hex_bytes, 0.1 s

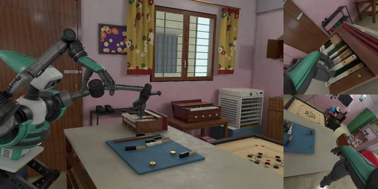R -171 108 863, 0 100 0, 100 0 -5, 96, tips 15 -12 123, 21 106 124, 4 106 125, -13 107 122, -28 104 102. L -3 354 1529, -6 100 0, 44 2 -90, 9, tips 15 -35 124, 24 -59 125, 7 -60 125, -10 -41 60, -21 -40 54. Base. Camera 466, 0 13 99, 100 -2 0

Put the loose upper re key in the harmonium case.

8008008008008008000008008008008008008008008008008008008008008008007FA801809800800800FFF800800800800800800800800800800800800800800800800800800
